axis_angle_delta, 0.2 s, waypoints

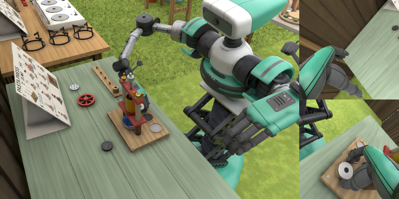R 426 -166 801, -2 3 -100, -24 97 3, 55, tips 15 11 125, 23 81 126, 7 81 126, -10 42 57, -22 41 52. L 459 398 1185, 0 0 -100, -95 30 0, 96, tips 15 12 123, 21 -106 124, 4 -106 125, -13 -107 122, -28 -104 102. Base. Camera 836 561 1592, -40 -63 -67, -86 51 3

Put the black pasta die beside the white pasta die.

right position: 0.0 0.0 0.0; gripper: 5.7; thumb: 0.0 0.0 0.0; index: 0.0 0.1 0.0; middle: 0.0 0.1 0.0; ring: 0.0 -0.1 0.4; little: 0.1 -0.1 0.5
left position: 0.0 0.0 0.0; rotation: 0.99 -0.15 -0.07 0.5
